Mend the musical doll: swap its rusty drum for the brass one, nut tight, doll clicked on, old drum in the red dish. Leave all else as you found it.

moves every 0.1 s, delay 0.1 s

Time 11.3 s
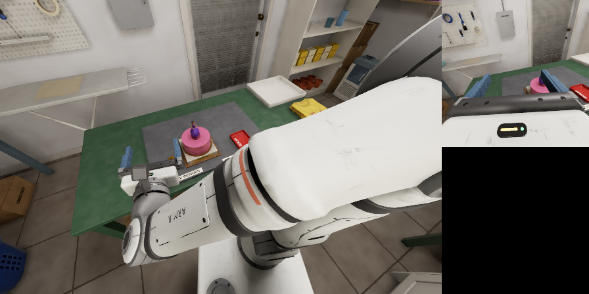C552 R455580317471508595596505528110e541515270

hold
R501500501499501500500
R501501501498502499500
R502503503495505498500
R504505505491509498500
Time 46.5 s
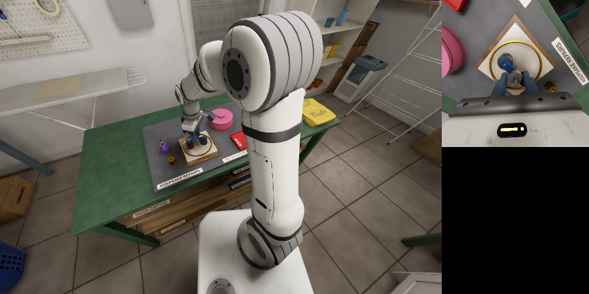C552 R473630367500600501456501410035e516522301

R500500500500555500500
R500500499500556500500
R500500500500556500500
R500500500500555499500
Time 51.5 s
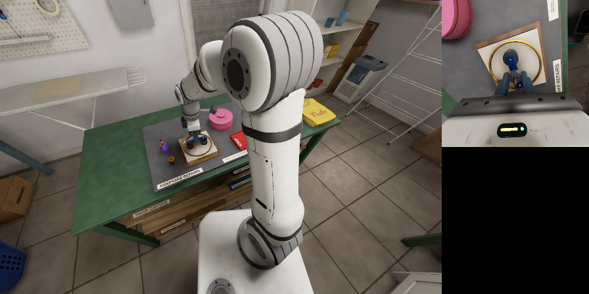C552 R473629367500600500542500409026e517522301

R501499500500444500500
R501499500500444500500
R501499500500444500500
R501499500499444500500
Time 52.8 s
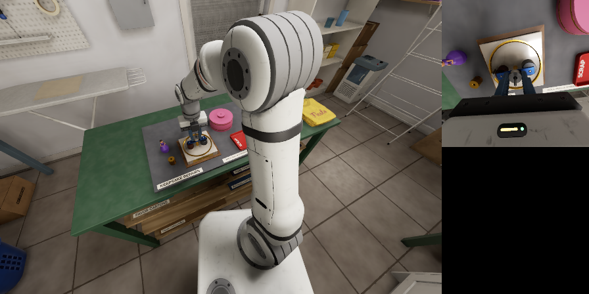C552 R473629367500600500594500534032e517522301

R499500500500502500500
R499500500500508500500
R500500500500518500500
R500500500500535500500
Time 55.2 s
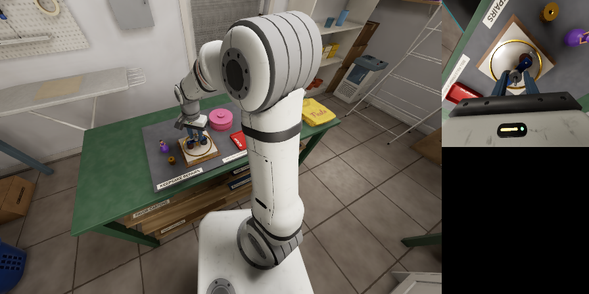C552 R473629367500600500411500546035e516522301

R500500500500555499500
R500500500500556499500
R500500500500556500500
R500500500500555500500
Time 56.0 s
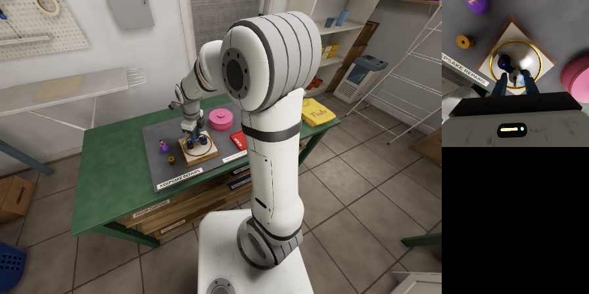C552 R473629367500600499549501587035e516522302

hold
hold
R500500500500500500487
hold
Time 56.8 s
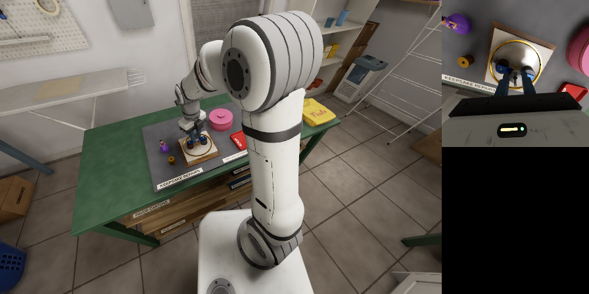C552 R473629367499600500564500577026e517522301

R501499500500481500500
R501498500500465500500
R501498500500452500500
R501498500500445500500
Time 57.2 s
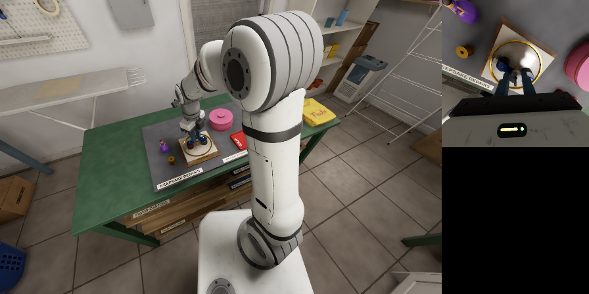C552 R473629367500600500532500595026e517522301

R501498500500444500500
R501499500500444500500
R501499500500444500500
R501499500500444500500
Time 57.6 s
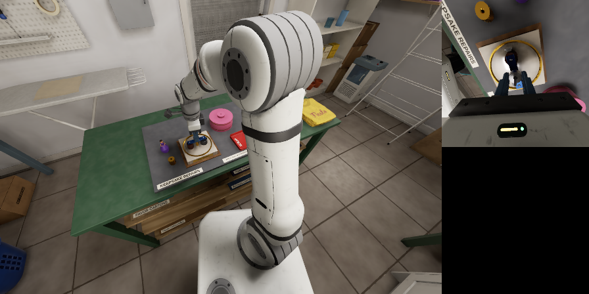C552 R473629367500600500455500589026e517522301

R501499500500444500500
R501499500500444500500
R501499500499444500500
R501499500499444500500
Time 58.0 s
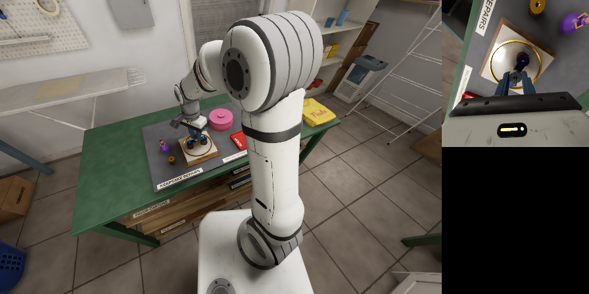C552 R473629367500600501404500529026e516522301

R501499500500444500500
R501499500500444500500
R501499500500444500500
R501499500500443501500
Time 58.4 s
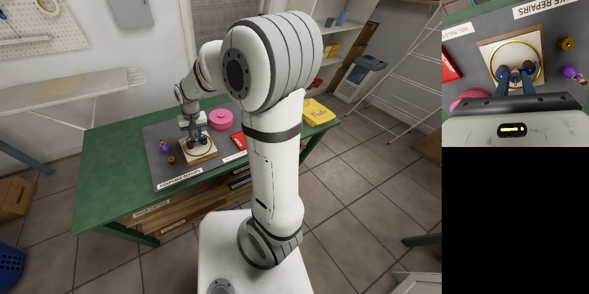C552 R473629367500600500412501452026e516522301

R501499500500443501500
R501499500500444500500
R501499500500444500500
R501499500500444500500
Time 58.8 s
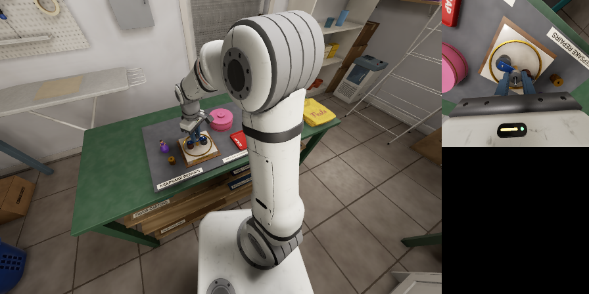C552 R473629367500600501474500403026e517522301

R501499500500444500500
R501499500500444500500
R501499500500444500500
R501499500500444500500
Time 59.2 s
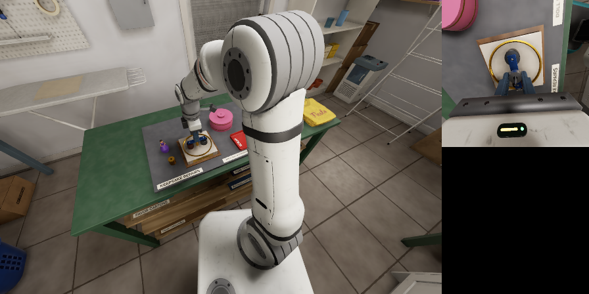C552 R473629367499600500552501414026e517522301

R501499500500444500500
R501499500500444500500
R501499500500444500500
R501499500500444500500
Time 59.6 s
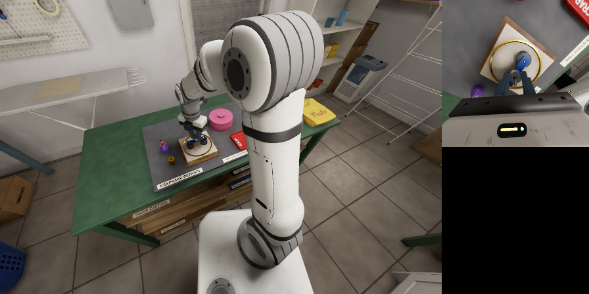C552 R473629367500600500598500478026e517522301

R500499500500449501500
R500498500500469500500
R500497500500489500500
R500497500
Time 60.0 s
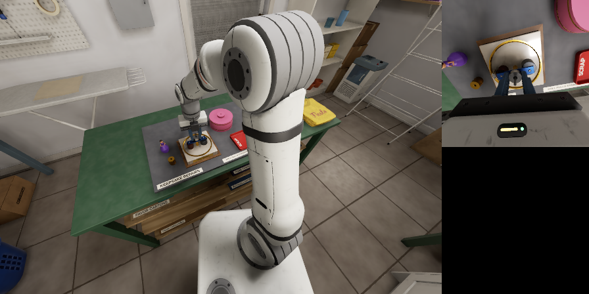C552 R473629367500600500594500535026e517522301

hold
hold
R500499500
R500494500
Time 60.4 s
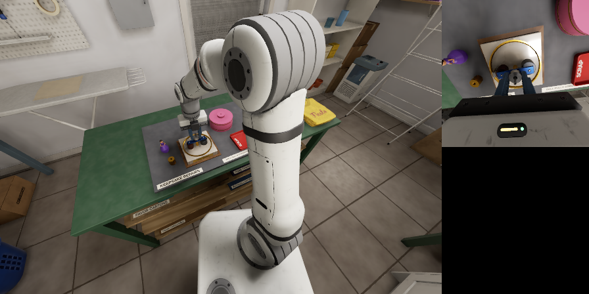C552 R473628367500600500594500535026e517522301

R500487500
R500479500
R501474500
R503475500
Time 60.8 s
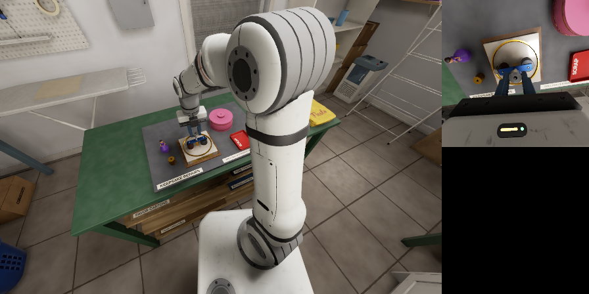C552 R473620367500600500594500535026e519520298

R505479500
R506488501500504500500
R507497501500509500500
R509504501500513500500
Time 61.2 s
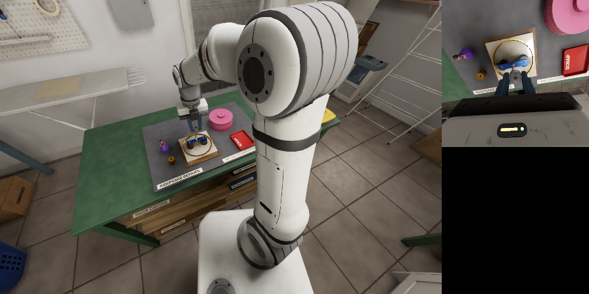C552 R475615367500600500596500529026e521519295

R512507501500516500500
R514509501500518500500
R516511501500519499500
R517512501500519499500
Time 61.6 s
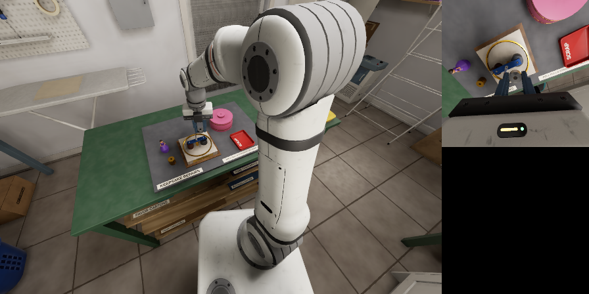C552 R481619368500600500600500504026e522519296

R517512501500518500500
R517512501500518500500
R517512502500518500500
R516512502500518500500
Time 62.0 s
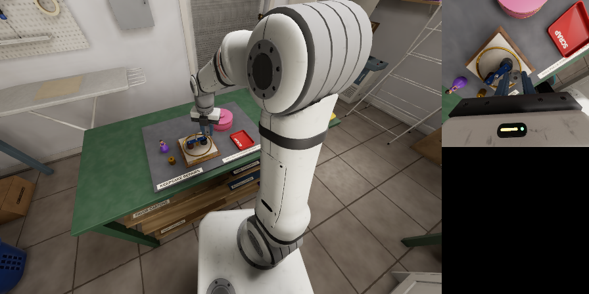C552 R488624369499600500597500478026e524519297

R516511501500519500500
R517511501500519499500
R517511501500518499500
R516512502500518500500
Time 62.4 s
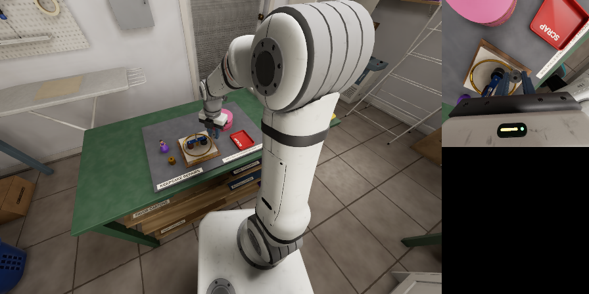C552 R495629369500600500588500452026e525519298

R516512502500518500500
R517512501500518500500
R517511501500518499500
R515510501500519499500
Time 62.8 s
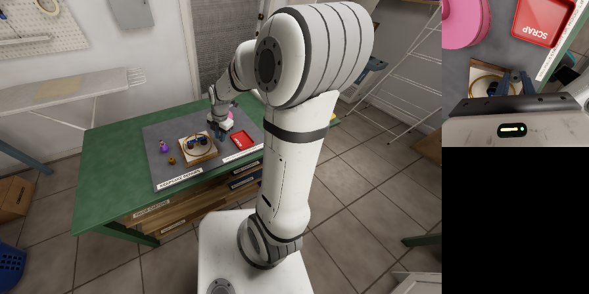C552 R502634370500600500572500431026e527520300

R513510501500518500500
R512513501500514500500
R511516501500510500500
R507518501501506500500
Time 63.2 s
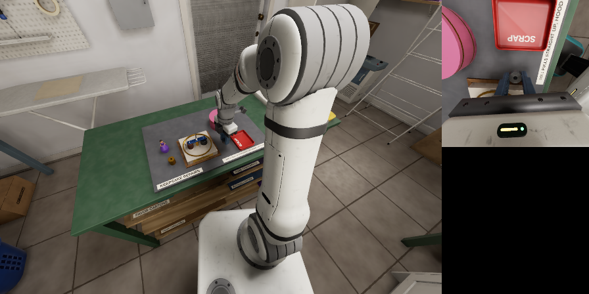C552 R507640371500600500556500417026e527521303

R503517500
R501514499
R500510500
R500506500
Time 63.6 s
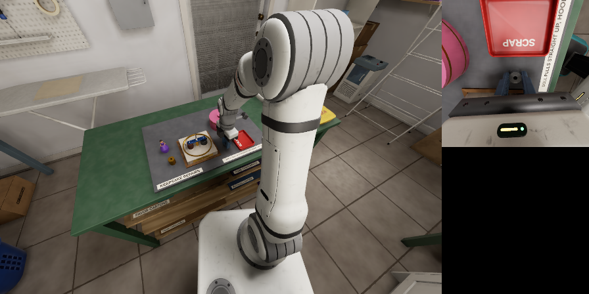C552 R508646371499600501554501416026e527522307

hold
hold
R500500500499500500510
hold
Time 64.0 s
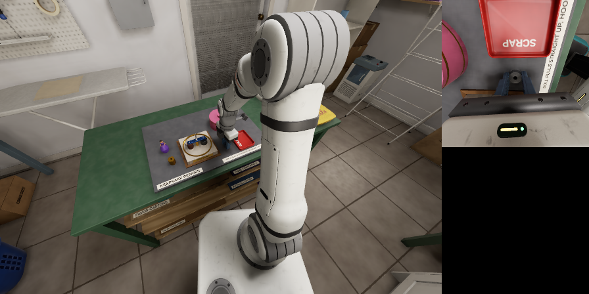C552 R508646371499600500554501416026e527522307

hold
hold
R500499500
R500494500
R498486500
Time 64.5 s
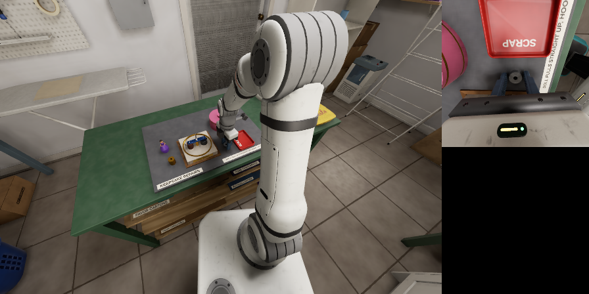C552 R508646371499600500554500416036e527522307

R491475499
R482466498500502500500
R470464497500503500500
R461466496500504500500
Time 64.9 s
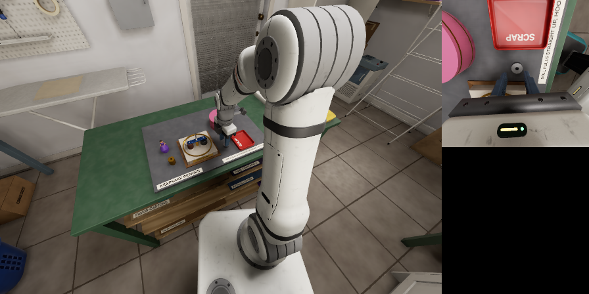C552 R503635370499600500552500415036e527520299

R457467496500504500500
R457467496500504500500
R459470496500504500500
R461475497500504500500
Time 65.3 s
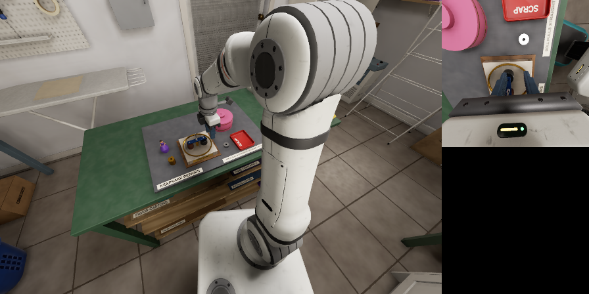C552 R485621368500600501547501412036e523519295

R469489498
R478503498499501501500
R489512499499501501500
R496513500
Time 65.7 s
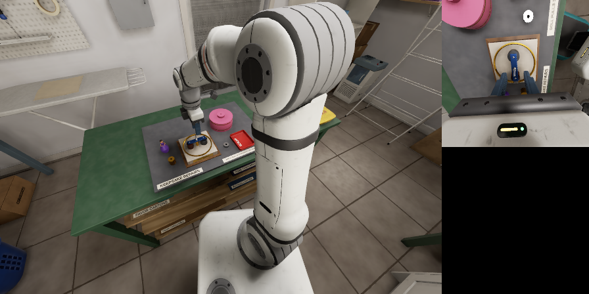C552 R473618367500600500544500410036e519520297

R499509500
R500504500
hold
hold
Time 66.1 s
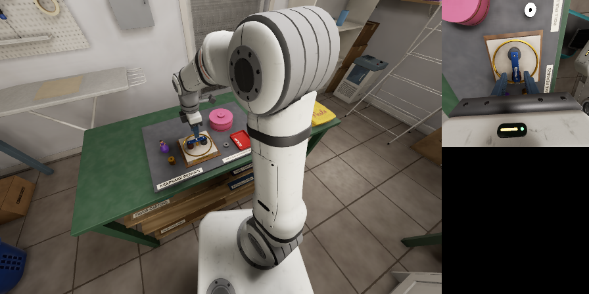C552 R473621367500600500544500410036e519520298

R500506500501500500495
R500513499
R500518499500499499500
R500520500
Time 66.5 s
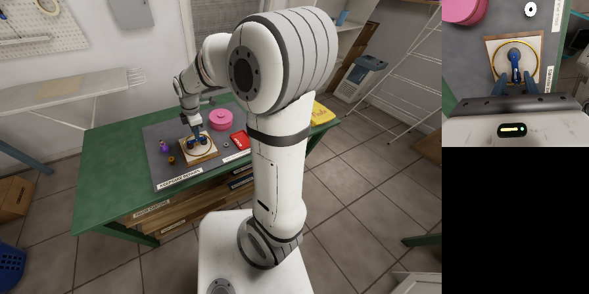C552 R473624367500600501544501410031e518521299

R500519500
R500514500
hold
R500502500
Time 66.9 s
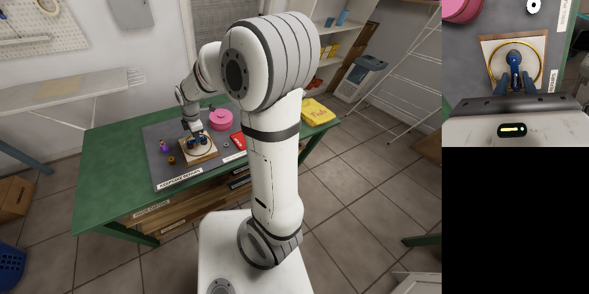C552 R473631367500600500545500411031e516522302

hold
R500500499500500500483
hold
hold
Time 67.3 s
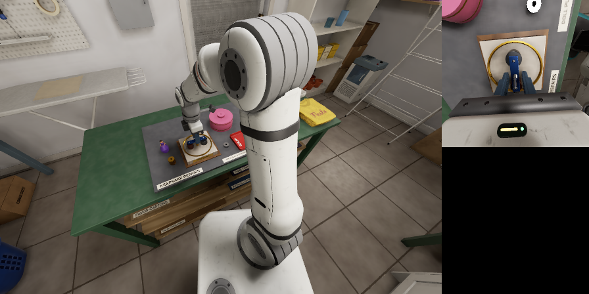C552 R473632367500600500545500411018e516522302

hold
hold
R500500500500500500494
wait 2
R500494500
R500487500
R500478500
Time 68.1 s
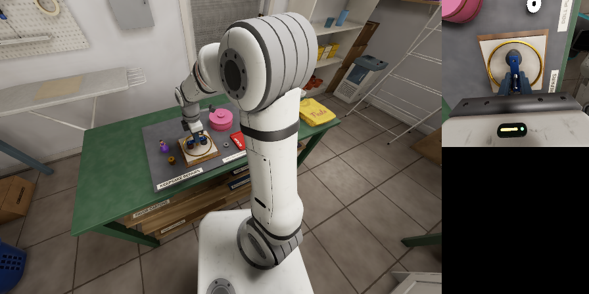C552 R473630367500600500545500411017e516522301

R500473500
R500470500
R500473501
R497482507
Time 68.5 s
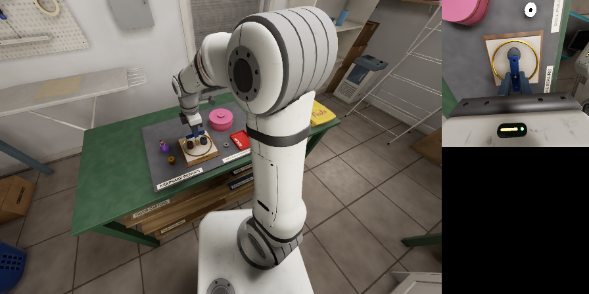C552 R473619367500600500545500411017e519520297

R493494514
R488509523500501500500
R485520530
R483528536500502500500
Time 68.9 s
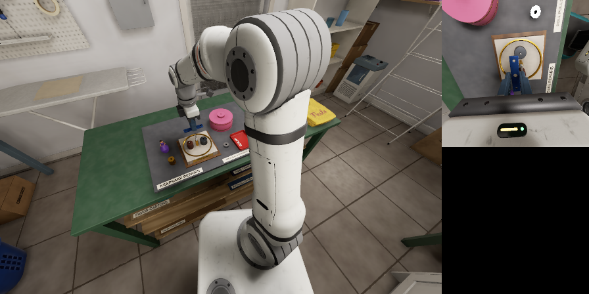C552 R469618374500600500544500410017e514524305

R481530539
R481531540501502501500
R482531539
R484531534
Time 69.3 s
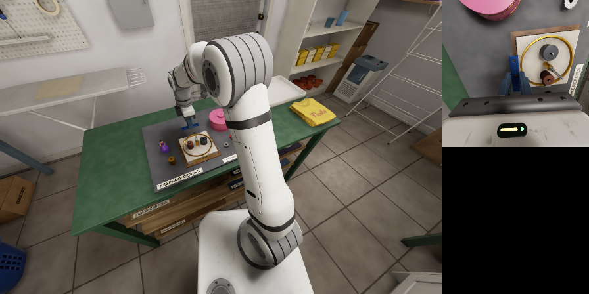C552 R462631390500600500542500409017e505535321

R486530527500501500500
R492525516
R497520506
R500514501
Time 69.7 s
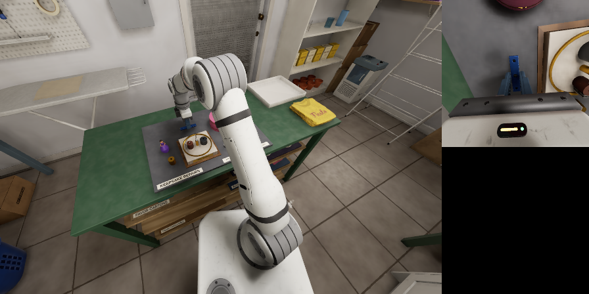C552 R457643400500600500541500409017e500543329

R500510499
R500505500
hold
hold
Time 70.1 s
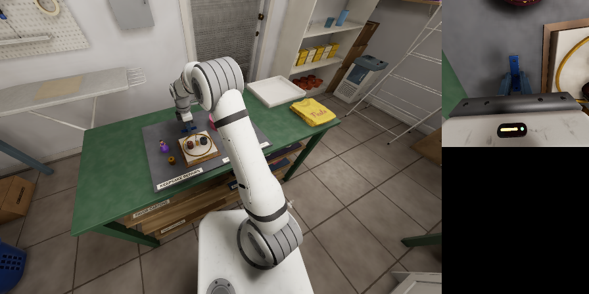C552 R457647400500600500541500409017e500544330

R500500500500500500511
R500499500
hold
R500498500
R500494499
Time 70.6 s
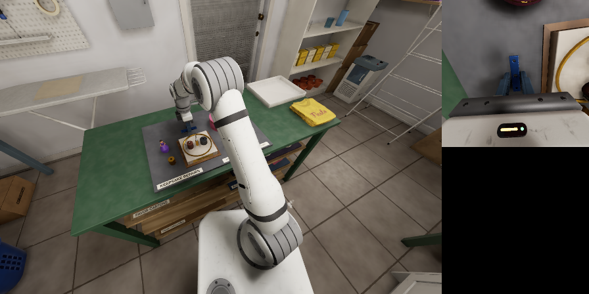C552 R457646400500600500541500409028e500544330

R500487498
R500478492501500499500
R501473484502499496519
R503475475504496491500
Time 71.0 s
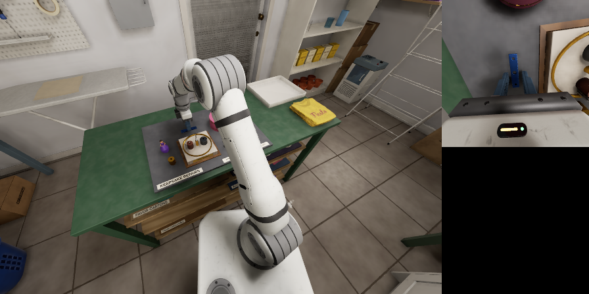C552 R457640397501600501541500409028e501540325

R504480469506494487500
R504481463508493484500
R504480460508493484500
R504479458508494485500
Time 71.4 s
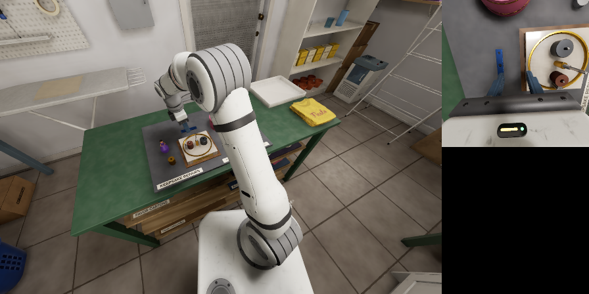C552 R458631384519597512549501413047e500532312

R504479459509494485500
R504479460509494485500
R503481462509494486500
R503488472507495489500
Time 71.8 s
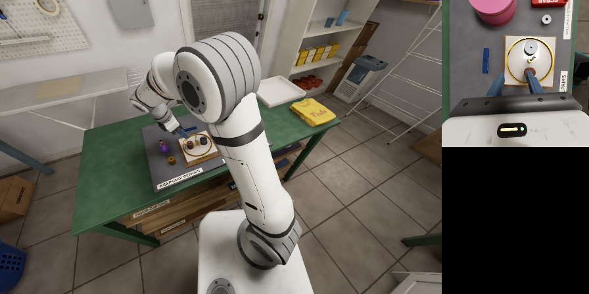C552 R460622367538589527556501417047e501526298

R502497482504497493500
R501506491501499496500
R500511495
R500509498
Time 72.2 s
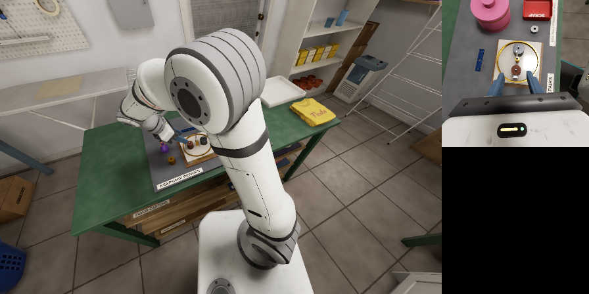C552 R461622360544583533560500420047e500525295

hold
hold
hold
R502503501500500500494
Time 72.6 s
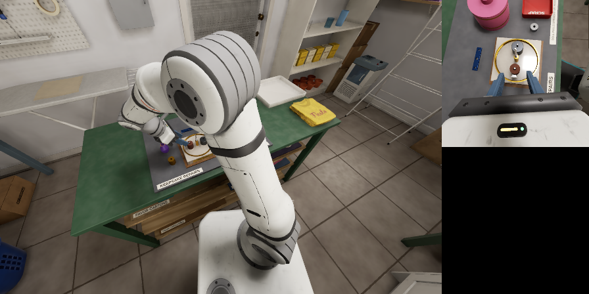C552 R461624360544583533560500420047e499526296

R504508503
R507515506
R509520508
R510519508
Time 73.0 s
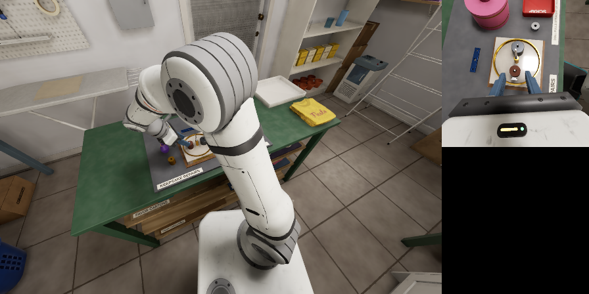C552 R463629362545583533560500420041e498527298

R508515506500500501500
R506511504
R504508503
R503505502
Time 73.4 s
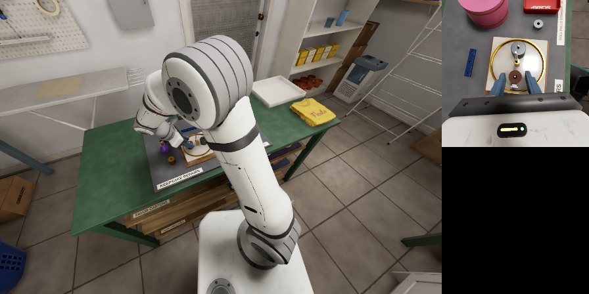C552 R466634364544584533560500420041e498528300

hold
hold
R500499500500500500482
hold
R500500500
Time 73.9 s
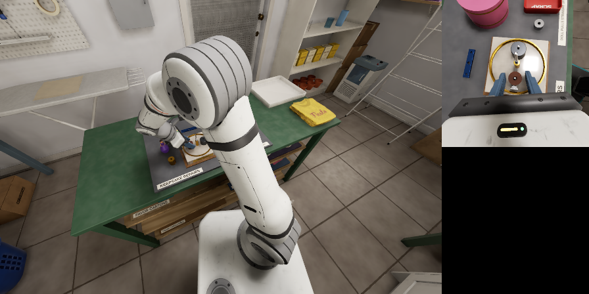C552 R466635364544584533560500420038e498528300

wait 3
R500500500500500500494
hold
hold
R500494500
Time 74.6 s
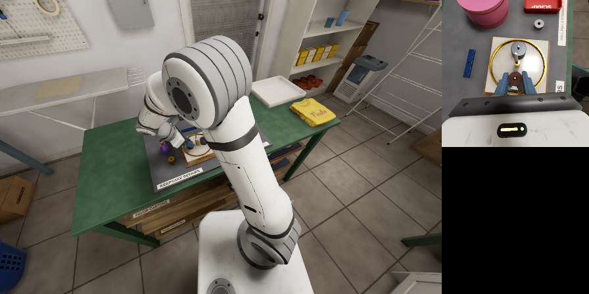C552 R466635364544584533560500420028e498528300

R500487500
R500479500
R500473500
R499466500
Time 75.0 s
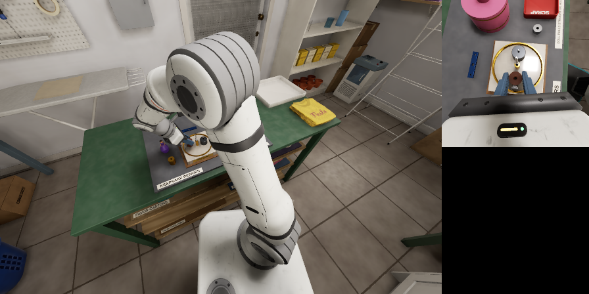C552 R466627364544584533560500420028e501526298

R500462500
R503457501
R508455503
R519464505500499500500
